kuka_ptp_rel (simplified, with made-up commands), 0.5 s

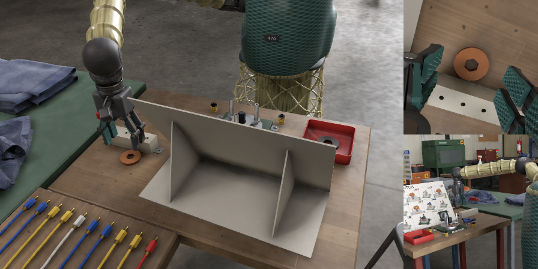R joints 115 25 57 62 120 83 26, 954 -209 84, 0 1 -100, 4 -100 -1, 72. Torso joints 426. Camera 1534 290 658, -71 -34 -62, -38 92 -7

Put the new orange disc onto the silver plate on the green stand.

PTP_REL {A1 -0.31, A2 -0.49, A3 -0.13, A4 -0.98, A5 -0.05, A6 0.02, A7 0.14}
